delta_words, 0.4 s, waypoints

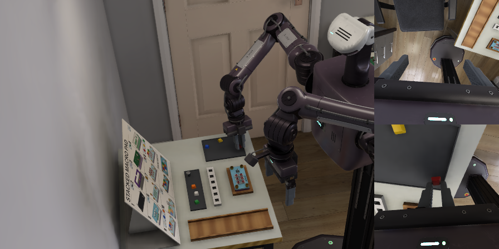R 82 1494 1602, 7 98 -16, 93 0 38, 15. L 154 1090 992, 0 100 0, -33 0 94, 110. Base. Camera 1532, -6 65 76, 100 9 0

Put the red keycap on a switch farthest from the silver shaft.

R left 7 up 36 near 63 tipaway 0 close 1 L right 0 tipaway 0 B500500500
